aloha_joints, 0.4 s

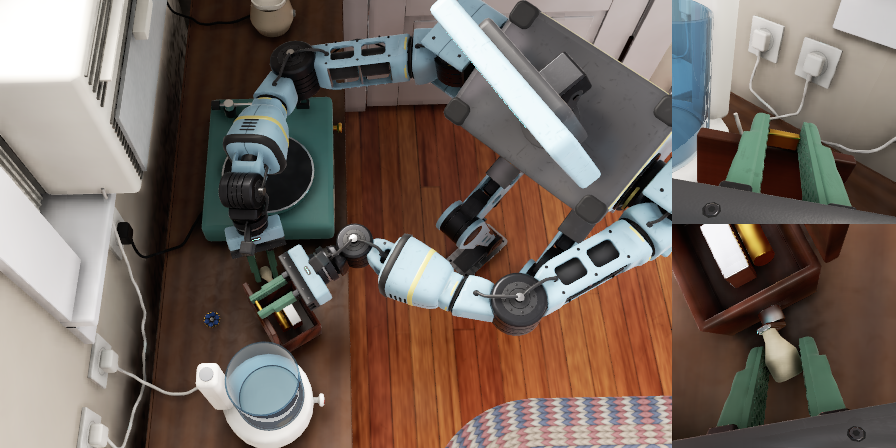R joints 114 52 -73 85 -86 69 -30, 651 -273 40, 23 41 -88, 87 -50 0, 25. L joints 120 -11 -90 64 0 -60 -92, 725 -187 158, 95 -27 -15, -27 -96 0, 23. Torso joints 191. Camera 931 252 1406, -30 -33 -90, -70 72 -2
[2.103, -0.199, -1.578, 1.111, -0.008, -1.041, -1.604, 0.21, 1.996, 0.904, -1.276, 1.492, -1.498, 1.212, -0.529, 0.23, 0.191]

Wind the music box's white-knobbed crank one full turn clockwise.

[2.099, -0.201, -1.581, 1.103, -0.003, -1.033, -1.607, 0.00, 1.985, 0.911, -1.263, 1.489, -1.485, 1.190, -0.548, 0.19, 0.190]
